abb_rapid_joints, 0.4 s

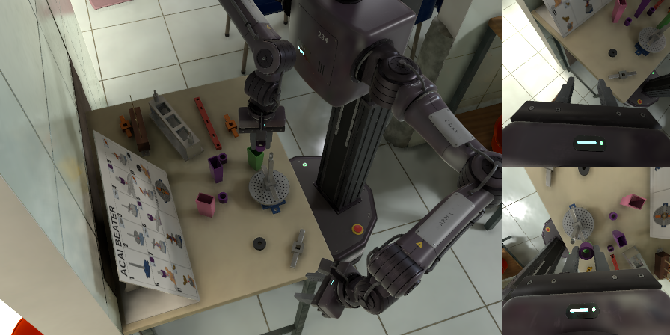R joints 124 -3 -102 101 -69 30 -45, 351 98 233, 0 -1 -100, 88 -48 0, 26. L joints 93 90 -93 84 -72 37 -153, 458 462 184, 30 -57 -77, -89 -46 0, 44. Torso joints 723. Base. Camera 775 733 1240, -30 -48 -83, -85 52 0
T_ROB_R: MoveAbsJ [123.9,-3.1,-102.3,101.4,-69.1,30.2,-44.8], vmax, fine, tool0;
T_ROB_R: g_MoveTo 26.4;
T_ROB_L: MoveAbsJ [92.6,90.1,-93.5,84.1,-71.9,36.7,-152.7], vmax, fine, tool0;
T_ROB_L: g_MoveTo 44.2;
Set_torso [722.9];
Set_base [0.0,0.0,0.0];

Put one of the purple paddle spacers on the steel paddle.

T_ROB_R: MoveAbsJ [124.0,-4.0,-101.4,101.0,-69.5,30.5,-43.9], vmax, fine, tool0;
T_ROB_R: g_MoveTo 0.1;
Set_base [0.0,0.1,0.0];
